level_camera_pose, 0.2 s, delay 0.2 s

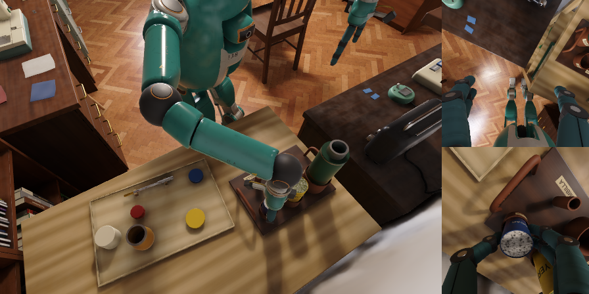R 127 665 212, 3 100 0, 23 -1 97, 38, tips 0 -27 145, 12 27 146, -12 27 147. L 375 450 647, 0 100 0, -61 -1 -79, 126, tips 0 75 145, 12 -74 147, -12 -74 147. Base. Camera 742, -3 84 53, 100 3 0
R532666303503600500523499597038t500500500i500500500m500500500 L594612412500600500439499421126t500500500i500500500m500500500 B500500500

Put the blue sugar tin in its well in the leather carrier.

R532667303503600500523499597045t500496500i500504500m500504500
